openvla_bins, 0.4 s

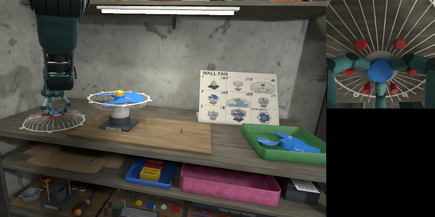R -532 27 1036, -4 96 27, 73 21 -65, 38, tips 0 -28 136, 23 13 136, -24 14 136. Base. Camera 370, 5 -96 -27

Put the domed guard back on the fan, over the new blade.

129 113 124 128 128 128 40 128 128 128 128 128 128 128 128 128 128 128 128
